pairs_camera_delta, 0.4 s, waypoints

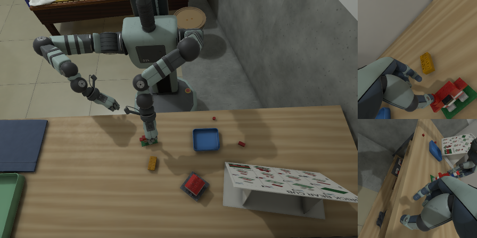R -329 -59 1120, 9 43 90, 94 27 -22, 21, tips 12 15 105, 13 62 105, 5 37 62, -8 34 55. L -131 85 1017, -3 40 91, -23 -89 39, 19, tips 13 -18 105, 13 -61 105, 6 -37 59, -8 -34 53. Base. Camera 1037, -4 -42 -91

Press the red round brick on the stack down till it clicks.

R: position x=-1 y=+0 z=+0 grip=-1 thumb thumb_x=+0 thumb_y=+0 thumb_z=+0 index index_x=+0 index_y=+0 index_z=+0 middle middle_x=+0 middle_y=+0 middle_z=+0 ring ring_x=+0 ring_y=+0 ring_z=+0 | L: position x=+1 y=+5 z=-1 rotation rx=+0.4 ry=-0.3 rz=+0.2 grip=+2 thumb thumb_x=+0 thumb_y=+1 thumb_z=+0 index index_x=+0 index_y=-1 index_z=+0 middle middle_x=+0 middle_y=+1 middle_z=+3 ring ring_x=+0 ring_y=+0 ring_z=+2 | base forward=+0 left=+0 turn_left=+0.0
